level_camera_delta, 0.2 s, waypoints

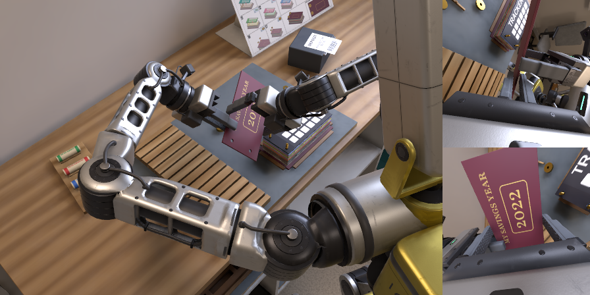R 32 766 717, -63 70 34, 74 68 -3, 103. L -17 750 687, 74 67 -3, 62 -71 -34, 14. Base. Camera 956, -3 77 64, 100 5 0

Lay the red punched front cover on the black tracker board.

R500499500501499500490 L493494500500500500500 B500500500
